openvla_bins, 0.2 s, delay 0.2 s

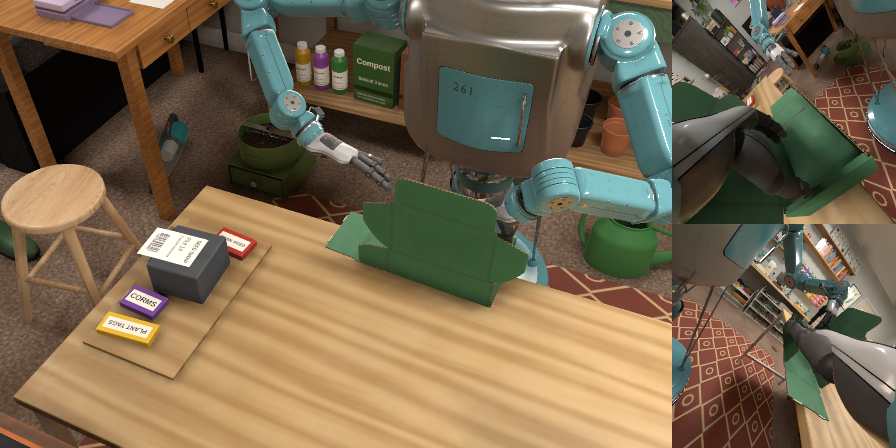R 40 -83 1520, 30 82 49, 74 12 -66, 30, tips 55 104 74, 26 144 97, 4 153 102. L 269 39 1280, 1 73 69, 90 29 -33, 75, tips 15 -2 125, 21 -92 125, 5 -92 125. Base. Camera 1728, -2 -73 -68

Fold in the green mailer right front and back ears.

128 128 128 128 128 128 79 128 128 128 128 128 128 128 128 128 127 142 141 127 127 127 199 128 128 128 128 128 128 128 128 128 128 128 128
